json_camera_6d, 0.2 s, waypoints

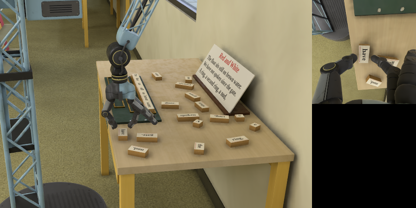R -132 75 1648, 2 92 39, 100 -5 7, 39, tips 0 -32 176, 30 121 160, 0 31 178, -30 125 157. Base. Camera 754, 2 -93 -38
{"arm": {"position": [-0.132, 0.075, 1.648], "rotation": [-0.085, -0.386, 0.918, 0.996, -0.052, 0.070], "gripper": 0.039, "thumb": [0.000, -0.032, 0.176], "index": [0.030, 0.121, 0.160], "middle": [0.000, 0.031, 0.178], "ring": [-0.030, 0.125, 0.157]}, "base": [0.000, 0.000, 0.000]}

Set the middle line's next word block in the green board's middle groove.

{"arm": {"position": [-0.131, 0.076, 1.645], "rotation": [-0.085, -0.383, 0.920, 0.996, -0.052, 0.070], "gripper": 0.039, "thumb": [0.000, -0.032, 0.176], "index": [0.030, 0.126, 0.156], "middle": [0.000, 0.031, 0.178], "ring": [-0.030, 0.124, 0.158]}, "base": [0.000, 0.000, 0.000]}
